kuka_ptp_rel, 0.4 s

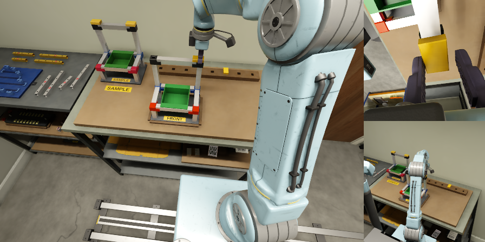R joints -15 23 8 90 -26 80 -90, 532 179 274, -1 0 -100, 100 1 -1, 35. Torso joints 534. Base. Camera 10 192 658, 54 6 -84, 10 -99 0

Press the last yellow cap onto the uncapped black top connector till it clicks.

PTP_REL {A1 -0.35, A2 -1.01, A3 -0.41, A4 -2.06, A5 -1.05, A6 3.82, A7 0.84}
